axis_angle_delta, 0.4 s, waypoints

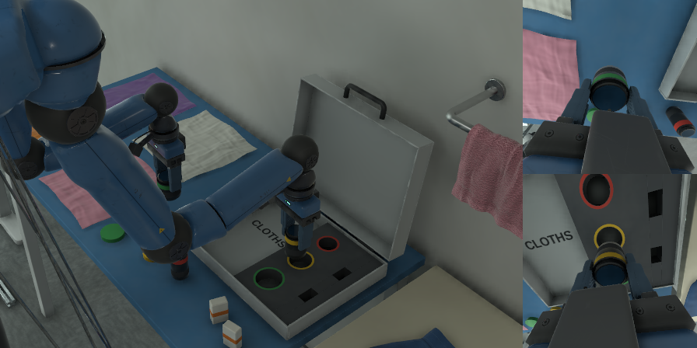R 536 -203 114, 0 0 -100, 0 -100 0, 47. L 417 143 107, 0 0 -100, 0 -100 0, 55. Base. Camera -222 -1116 1198, 47 64 -61, 81 -59 0

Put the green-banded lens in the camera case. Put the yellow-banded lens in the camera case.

right position: 1.4 -0.3 -2.0; rotation: -0.17 -0.97 0.15 0.2; gripper: 4.2
left position: 0.0 0.0 0.1; rotation: 0.99 0.17 -0.03 0.1; gripper: 5.0
base: 0.0 0.0 0.0
